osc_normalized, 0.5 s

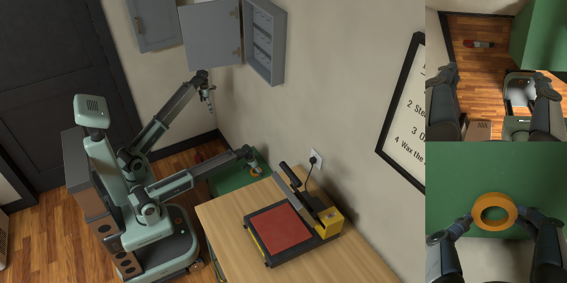R 787 -31 24, 25 5 -97, -17 98 1, 71, tips 0 -48 145, 12 41 146, -12 41 146. L 645 387 353, 0 0 -100, 0 -100 0, 126, tips 0 75 145, 12 -74 147, -12 -74 147. Camera 132 -1337 1710, 21 70 -69, 92 -38 -11

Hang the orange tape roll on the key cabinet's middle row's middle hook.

[-0.002, -0.003, 0.167, 0.000, 0.000, 0.000, 0.10, 0.000, 0.000, 0.000, 0.000, 0.000, 0.000, 0.000, 0.000, 0.000, 0.000, 0.000, 0.000, 0.000, 0.000, 0.000, -1.00, 0.000, 0.000, 0.000, 0.000, 0.000, 0.000, 0.000, 0.000, 0.000]
